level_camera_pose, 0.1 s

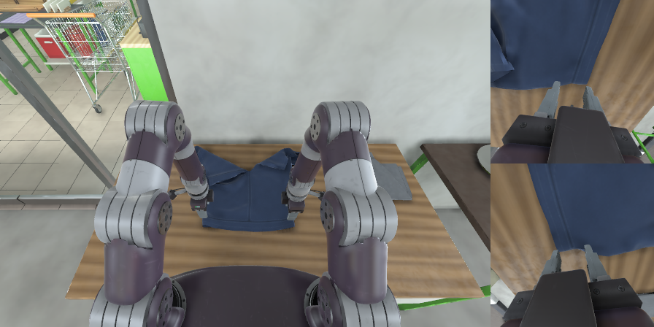R 172 769 379, 0 100 -1, 0 1 100, 47. L -156 764 386, 0 100 0, 0 0 -100, 47. Base. Head 0 52. Camera 1048, 0 79 62, 100 0 0
R543692345500600499500501600047 L461691346500600500500500400047 B500500500 E500500

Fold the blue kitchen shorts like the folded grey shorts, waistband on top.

R544694344 L461692346
